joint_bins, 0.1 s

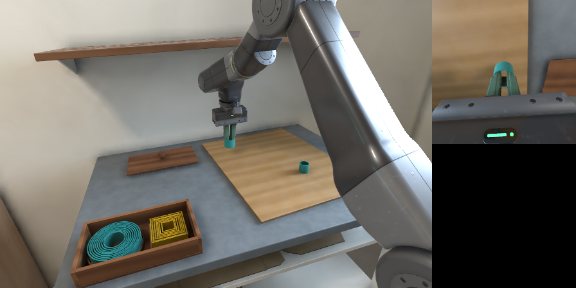R joints -11 50 60 -1 64 11, 707 54 79, 10 0 -99, -2 100 0, 10. Torso joints 437. Base. Camera -43 304 437, 88 -23 -42, -28 -96 -5

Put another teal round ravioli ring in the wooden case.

121 123 138 127 123 136 28 128 128 128 128
